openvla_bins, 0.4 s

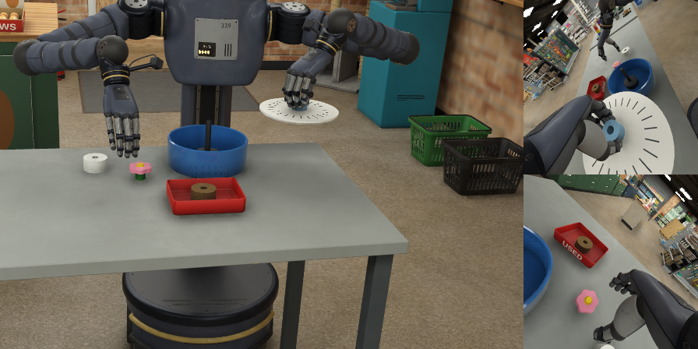R -310 -70 1705, -7 92 37, 36 37 -85, 81, tips 15 -1 124, 21 94 126, 4 94 125, -12 94 122, -28 96 107. L 93 -184 1852, -7 92 38, 78 -18 60, 32, tips 15 -23 124, 20 -70 125, 4 -70 125, -12 -65 122, -28 -66 109. Base. Camera 692, 7 -92 -38

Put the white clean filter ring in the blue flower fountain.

80 115 152 132 87 110 214 128 128 128 128 128 128 128 128 128 128 128 128 128 128 128 128 128 128 128 128 128 46 128 128 128 128 128 128 128 128 128 128 128 128 128 128 128 128 128 128
